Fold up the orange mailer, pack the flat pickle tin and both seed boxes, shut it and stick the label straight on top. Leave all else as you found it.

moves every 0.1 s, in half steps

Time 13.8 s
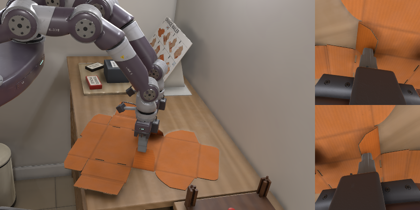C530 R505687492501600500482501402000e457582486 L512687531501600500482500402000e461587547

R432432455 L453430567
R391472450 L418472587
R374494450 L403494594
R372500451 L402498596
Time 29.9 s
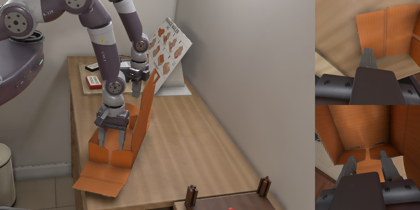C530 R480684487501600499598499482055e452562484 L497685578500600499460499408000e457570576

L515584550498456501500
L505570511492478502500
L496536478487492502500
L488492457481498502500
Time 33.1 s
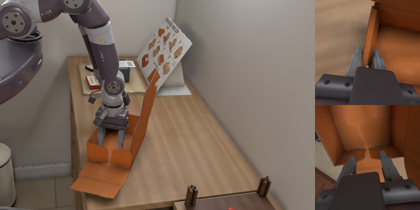C530 R480683487501600500598499482055e452563484 L490695537541591493479502402025e434583554

L504538513508498498490
L503544514
L503548514
L501546515512496501500
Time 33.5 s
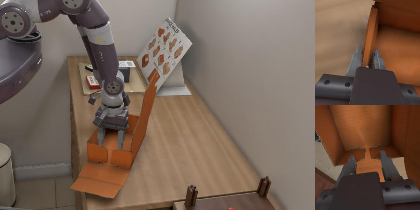C530 R480683487502600500598499482055e452563484 L490696536542590492479501402025e433585554

R507502501500500500500 L505502502500500500500
hold
L507500501503500501490
L501500502504500500500
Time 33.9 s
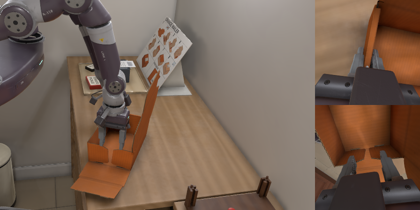C530 R481683487501600500598499482055e452562484 L491696537541591490479498402018e433585555

hold
hold
R500504500 L497500499504500500493
R499508498 L497500499508498498510
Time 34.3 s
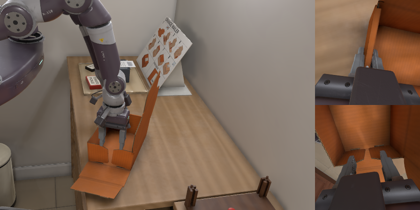C530 R481683487501600500598499482055e452562484 L492696537541591490479499402018e433585555

R498516496501500502500 L496502500513498498503
R496522495 L496506500515498499497
L496512502512498501500
L498514501507498501496
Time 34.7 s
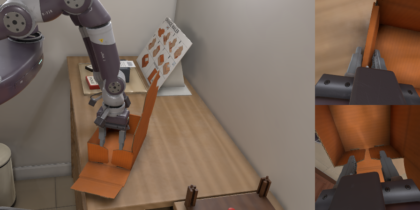C530 R481683487501600500598498482054e452563484 L491697537542591498480506402027e435584552

L499508503
L500502504502500499490
L498498505504500498490
L499496503504498500490
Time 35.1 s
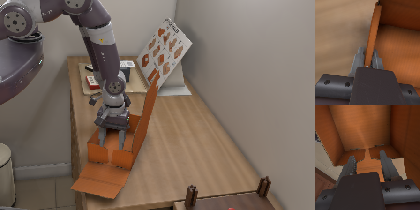C530 R480683487501600499598499482054e452563484 L491697538542591497480506402016e434584552

L498500501504498500491
L500502500504498500492
L499502498504498500493
L499500498504498500493
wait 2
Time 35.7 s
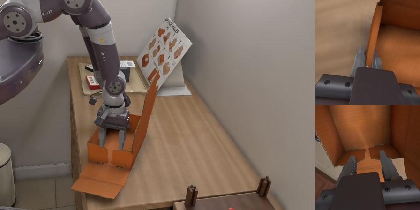C530 R480683487501600499598499482054e452563484 L491696538541591496480505402014e435584553

hold
hold
R497518499 L500510500506498499509
R496516500503500501491 L500518500
L499520498
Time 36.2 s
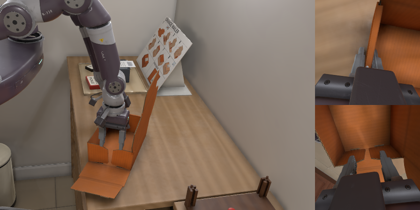C530 R480684487501600500598499482045e452563484 L491698538542591498480507402017e435585552

R498516496 L499520498502498499506
L499520498
L499520498
hold
